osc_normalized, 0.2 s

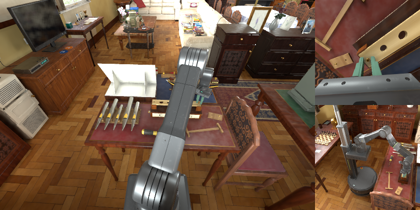R 667 -297 122, -1 0 -100, 58 82 0, 18. Base. Head 0 43. Camera -84 -1 796, 73 0 -68, 0 -100 0

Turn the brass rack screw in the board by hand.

[0.000, 0.000, 0.000, 0.000, 0.000, 0.000, 1.00, 0.000, 0.000, 0.000, 0.000, 0.000]
